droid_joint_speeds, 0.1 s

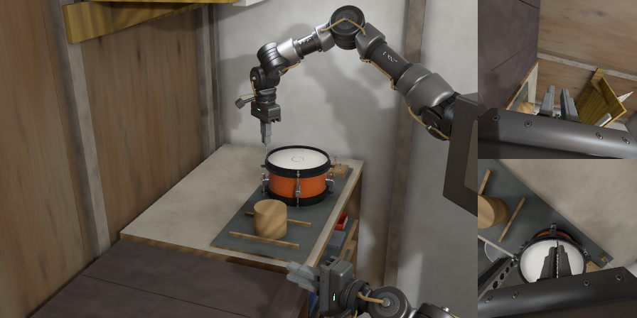R joints -24 127 -13 81 -53 39 -90, 394 -700 211, -1 -1 -100, 14 -99 1, 4. L joints 45 24 -53 100 -17 -9 142, 619 -35 189, 51 -86 -2, 1 -1 100, 14. Torso joints 691. Camera 1016 764 821, -31 -87 -39, -94 35 -3

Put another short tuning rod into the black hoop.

[-0.11, -0.03, 0.09, 0.04, 0.06, -0.08, 0.09, 1.00, 0.00, 0.00, 0.00, 0.00, 0.00, 0.00, 0.00, 0.88, 0.000]
